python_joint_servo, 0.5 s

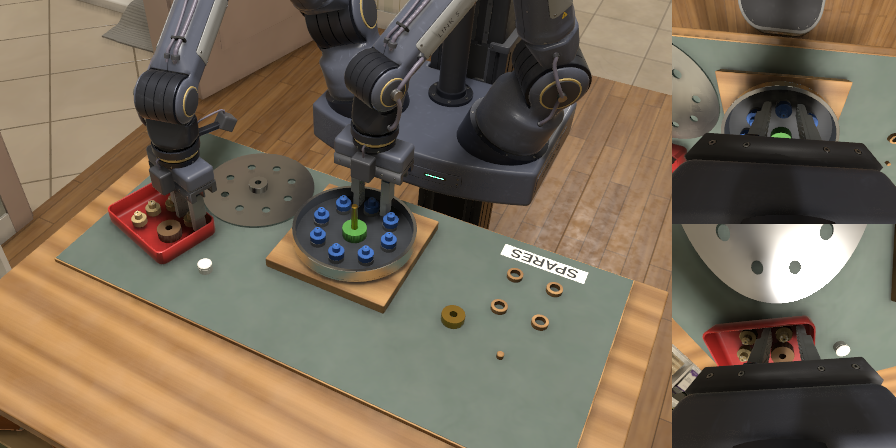R joints -8 40 -8 82 -17 59 28, 542 -211 34, 0 0 -100, 29 96 0, 35. L joints -53 35 -30 106 -1 52 27, 399 40 58, 0 0 -100, 0 100 0, 35. Torso joints 498. Base. Camera 1171 414 822, -63 -36 -69, -49 87 -1
right.servo_j([-0.140, 0.701, -0.142, 1.438, -0.298, 1.037, 0.485])
right.gripper.move(0.035)
left.servo_j([-0.917, 0.616, -0.529, 1.849, -0.021, 0.901, 0.465])
left.gripper.move(0.035)
torso.move(0.498)
base.move(0.000, 0.000, 0.000)

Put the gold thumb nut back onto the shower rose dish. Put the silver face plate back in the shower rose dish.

right.servo_j([-0.169, 0.636, -0.139, 1.458, -0.298, 1.091, 0.490])
left.servo_j([-0.932, 0.586, -0.536, 1.829, -0.032, 0.951, 0.473])
